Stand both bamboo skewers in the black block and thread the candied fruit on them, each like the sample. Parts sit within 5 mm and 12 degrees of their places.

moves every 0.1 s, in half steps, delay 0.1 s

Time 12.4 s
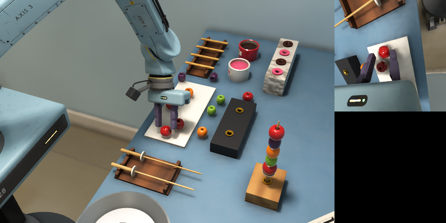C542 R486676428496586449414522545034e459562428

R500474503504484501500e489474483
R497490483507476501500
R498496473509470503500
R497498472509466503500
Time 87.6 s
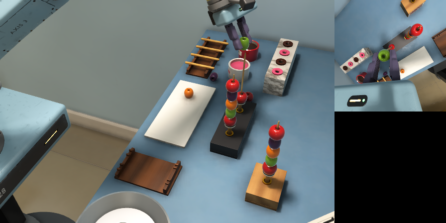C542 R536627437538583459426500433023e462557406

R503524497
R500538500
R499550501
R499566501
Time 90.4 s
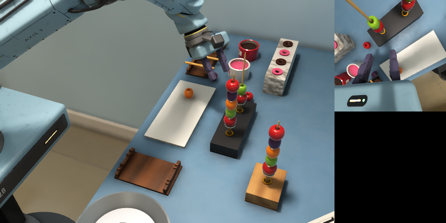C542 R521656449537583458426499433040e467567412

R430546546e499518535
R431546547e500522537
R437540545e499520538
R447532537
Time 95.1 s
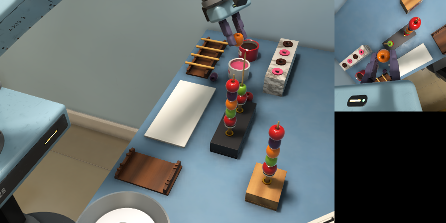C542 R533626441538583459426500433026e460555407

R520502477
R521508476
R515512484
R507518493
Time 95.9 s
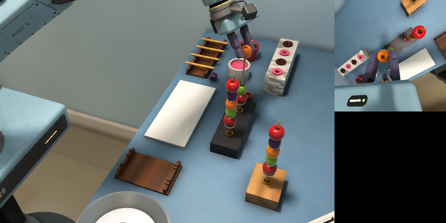C542 R537633436538583459426500433026e463559405

R500582500
R499574501
R499556501
R500530500
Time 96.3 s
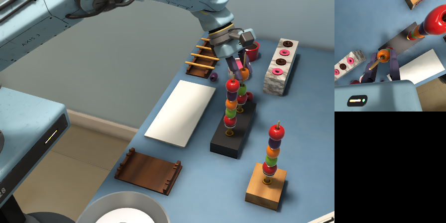C542 R537649436538583459426500433026e468568405

R500508500
hold
hold
R500500500500500500514
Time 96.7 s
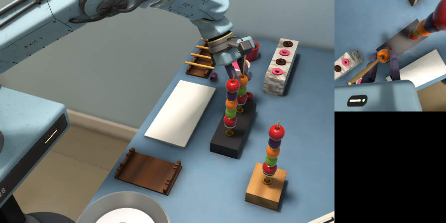C542 R537653436538583459426500433026e469570406

hold
hold
hold
hold
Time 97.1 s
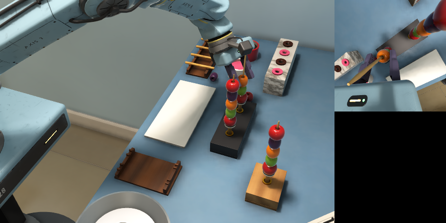C542 R537653436538583459426500433040e469570406

hold
R490480507
R479462516
R473454524501502501500
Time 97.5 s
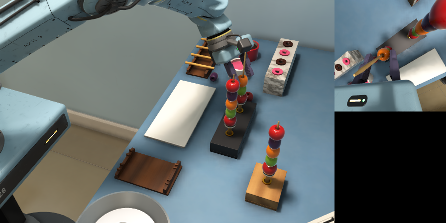C542 R536650437538583459426500433040e469568406

R476464527504506504490
R482488530507514507500
R485512533510520510500e511526514
R488528538516526513500
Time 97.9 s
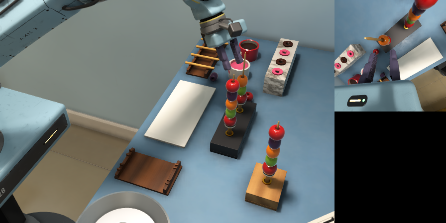C542 R531645443532586460421500438030e466564409

R488530538519528513500
R486530543520530511500
R486532543518530510500
R488532541520528508500
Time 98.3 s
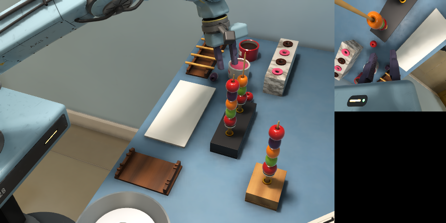C542 R528651452516593467410500457030e469572412

R488532544521528507500
R489530543521530507500
R488530544521530507500
R489530543523528505500
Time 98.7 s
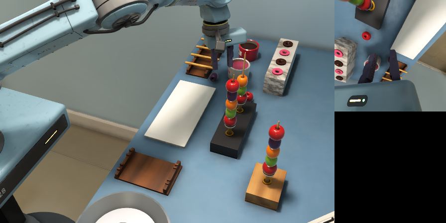C542 R525658462504598480402500478030e472580414

R489530543523528503500
R489530543521530501500e513532490
R489528545521530501500
R491530544523528500500
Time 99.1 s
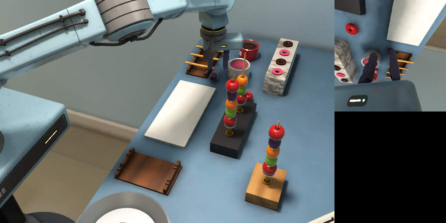C542 R523665472500600497400500500030e475587413

R492528543521526498500
R495522531518522498500
R496514521513516498500
R497506511
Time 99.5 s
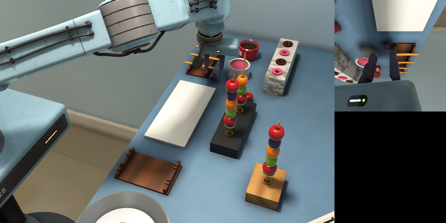C542 R521670479502599511402499518030e477592411

hold
hold
hold
R501518501
R501536504
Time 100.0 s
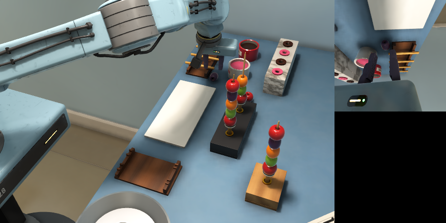C542 R521671481502599512402500520030e477593411

R501546504500498500500
R501544504
R503538503
R503526503
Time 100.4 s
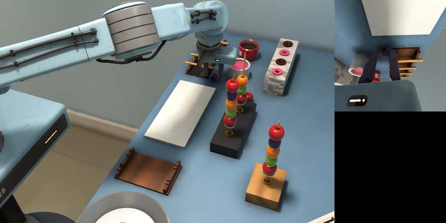C542 R522680481502599512402499519030e477599413

R501514501
R501506501
R500502500
hold
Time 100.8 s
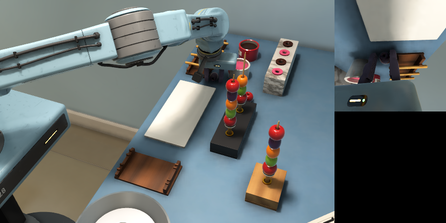C542 R522683482502599512402499519030e478602414

R500500500
R500500500500500500490
hold
hold
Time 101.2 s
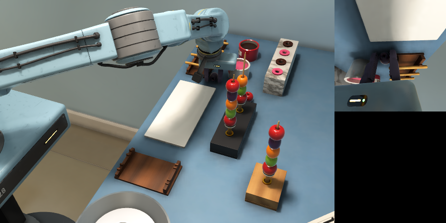C542 R522684482502599512402500519023e478602414

hold
hold
hold
R500474500499498499500e500488497
R500448497494496500500
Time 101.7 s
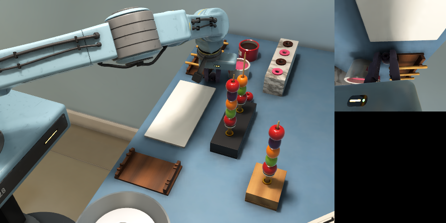C542 R522683482502599512402500519021e478602414

R501442490486494503500
R503452483477490503500
R503458480472486503500
R503456475469484503500
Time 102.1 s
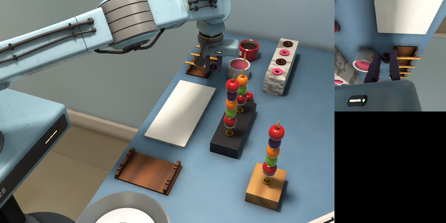C542 R522671479500600500401500513021e476594417

R503458475466482503500
R504458473466482503500
R504458476466482500500
R505458474467484499500
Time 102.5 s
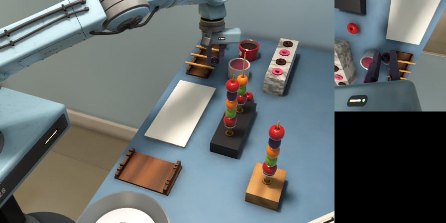C542 R523662474500597475400500500021e472589427

R505456474466484498500
R505456474466484498500
R505458474467482496500
R507458473466482495500
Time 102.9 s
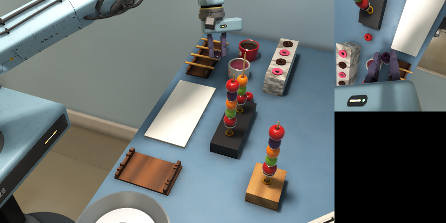C542 R524652468506588452401500488021e467585436

R507456473467484493500
R505456474467484493500e485482519
R507456473466484492500
R508458474467482490500
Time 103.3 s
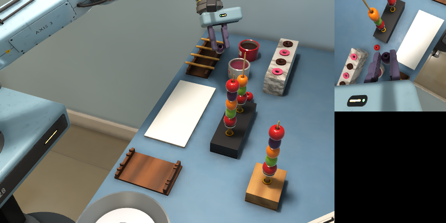C542 R525642462517573433403500475021e463581440

R508456477469482489500
R508454474469484489500
R508456474469484489500
R508456474470484488500
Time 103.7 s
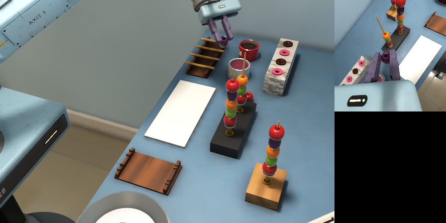C542 R527633456531553421407500463021e458575444

R507456476472484486500
R505460477472484486500
R505468483477488489500
R506478489486492492500
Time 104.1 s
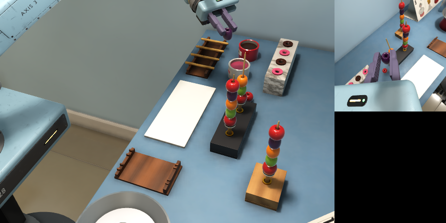C542 R529623451545531417412500452021e454569445

R503488494493496496500
hold
hold
hold
R513500481497500503500
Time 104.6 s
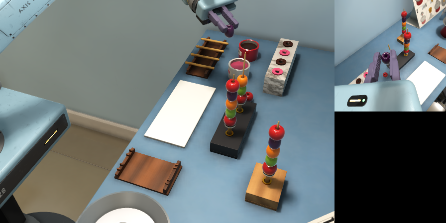C542 R529621450548526416413500450021e452567446

R525500460494500509500e518500473
R532502450494500511500
R531502452493500513500
R525504460493498510500
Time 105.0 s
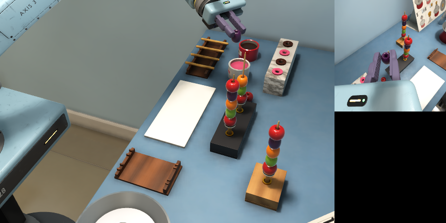C542 R534621443547526416414494450021e455567441

R518508470496498507500
R510514484
R504522496
R500528500
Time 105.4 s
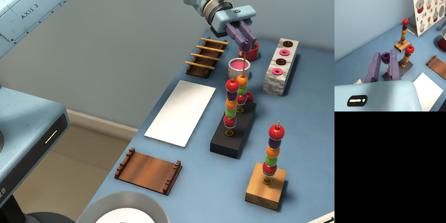C542 R538623436546526415415487450021e458568438

R500536500
R500554500
R499564501
R499558501e517538503
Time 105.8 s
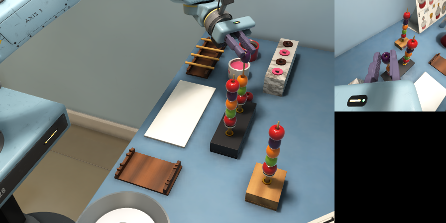C542 R538632436546526415415487450021e460573439

R500542500
R500520497
hold
R500500500
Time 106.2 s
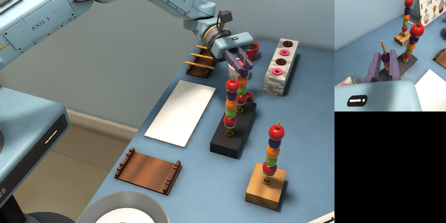C542 R538641436546526415415487450021e463579440

hold
R500500500500500500519
hold
hold
hold
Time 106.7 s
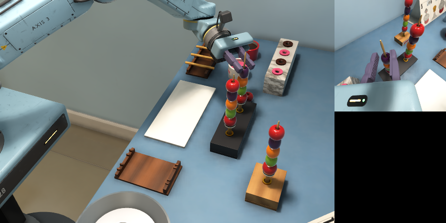C542 R538641436546526415415487450032e463579440

hold
hold
R487494516
R475490534
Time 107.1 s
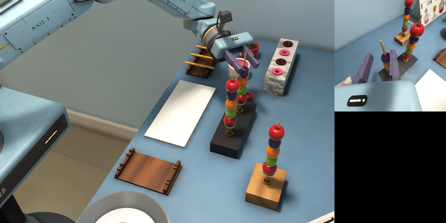C542 R537641436546526415415487450040e463579440

R472490548501500501500
R478500551506502503500
R492524543514504506500
R507548532523504508500
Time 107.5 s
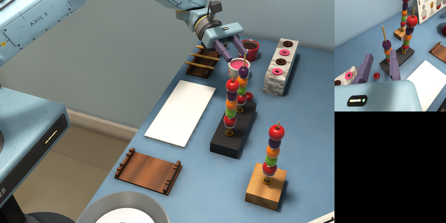C542 R532640447545529416414487450040e459579445

R516564530530502510500
R517572531533502510500e528548480
R519574532534502511500
R520574531534502511500
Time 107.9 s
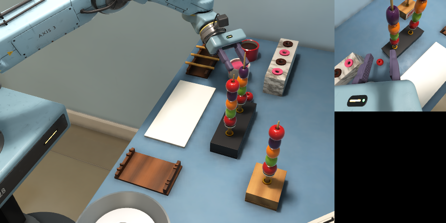C542 R535655454540551424414492450040e463588444

R519572532535502510500
R519570532533502510500
R514554525526502508500
R509536517517500505500
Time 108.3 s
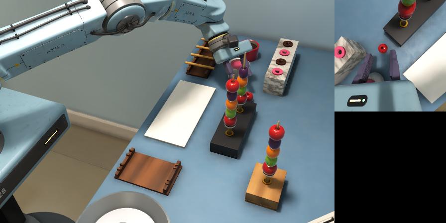C542 R540670461534570438414498450040e468600441

R506516508
R501506501503500500500
hold
hold
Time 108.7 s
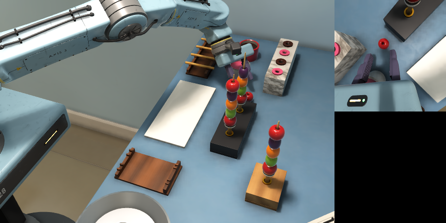C542 R540674462533574442413500450040e469604440

R508522486
R517544472
R521546470
R517534477
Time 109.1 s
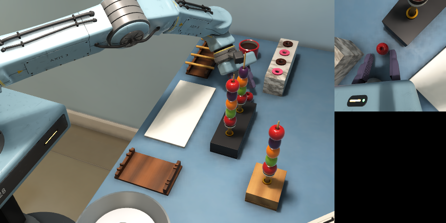C542 R543680458533574442413500450040e470607439

R510520487
R504508496
hold
R500500500
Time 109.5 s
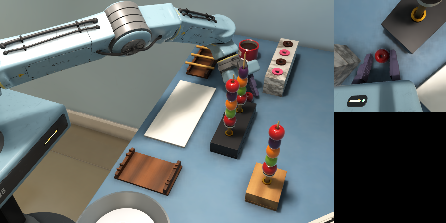C542 R545683456533574442413500450040e471612438

R500502500500498500487
R500500500
hold
hold
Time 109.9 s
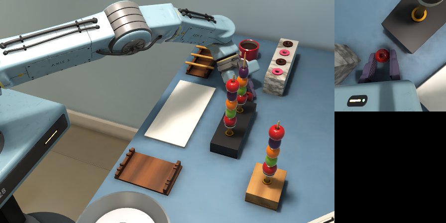C542 R545683456534574442414500449030e471611438

R500500500500500500495
hold
hold
R500472500
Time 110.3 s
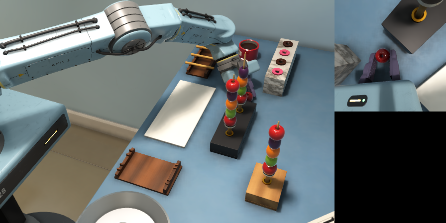C542 R545683456534574442414500449030e471611438

R500442500e501454490
R500414500e501438484
R501402499500502500500
R501392499
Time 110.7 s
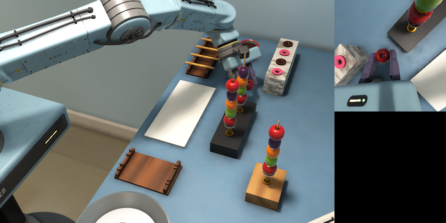C542 R545669456534574442414500449030e471603436

R499390501
R499388499
R496392496
R489402486e486434478
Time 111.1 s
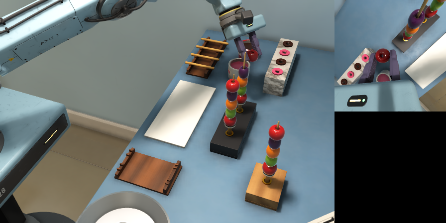C542 R545645455534574442414500450030e468587434

R479412476
R464442459
R453472451
R456480454
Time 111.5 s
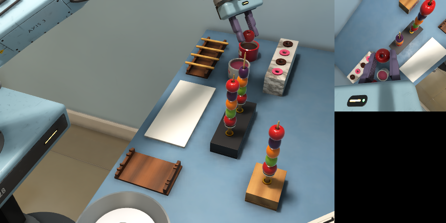C542 R538629449534574442414500449030e464570427

R467478465
R483486483
R494496494
hold
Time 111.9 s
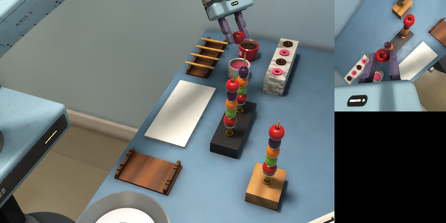C542 R532626443534574442414500450030e460559419

hold
R510502484
R519504469
R519508466
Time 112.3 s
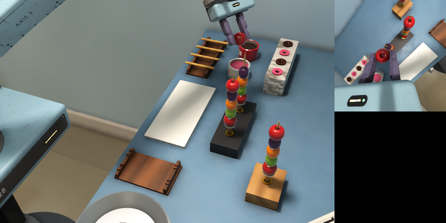C542 R534626440534574442414500450030e461559419

R512512479
R507518490
R504524496e511514491
R500532500
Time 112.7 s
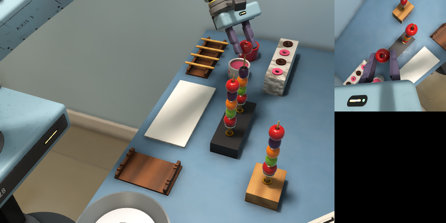C542 R536629436534574442414500450030e462561416

R500540500
R499542501
R500540500
R500522500
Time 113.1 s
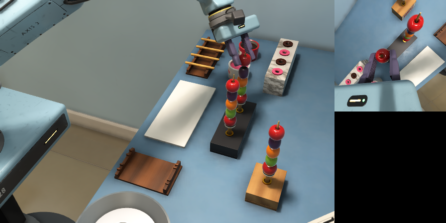C542 R536638436533574442414500450030e465565415

hold
R500502500
hold
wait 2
R500500500500500500510
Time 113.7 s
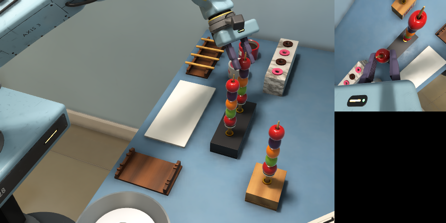C542 R536640436534574442414500450030e466566415

hold
hold
hold
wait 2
R492484511
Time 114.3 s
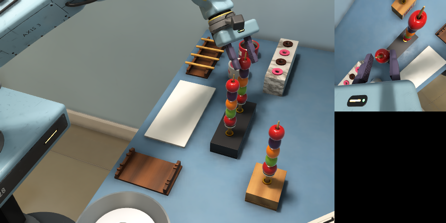C542 R536640436534574442414500450040e466566415

R482466524
R475452543
R478448557500500500520
R488450575
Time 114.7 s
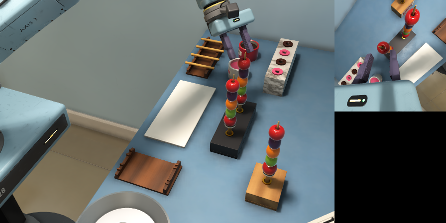C542 R533633441534574442414500450040e463563418

R495460582e489518560
R498472568e493524550
R500482545
R500490523
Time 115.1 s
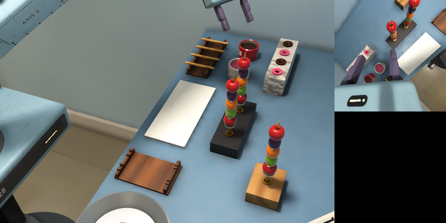C542 R531624457534574442414500450060e460565430

hold
R501500499
hold
hold
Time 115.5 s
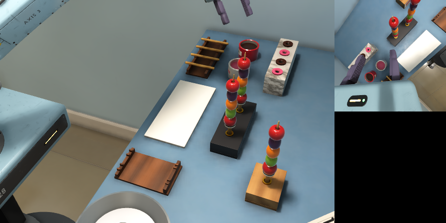C542 R531623460534574442414500450060e459566433

hold
hold
hold
hold
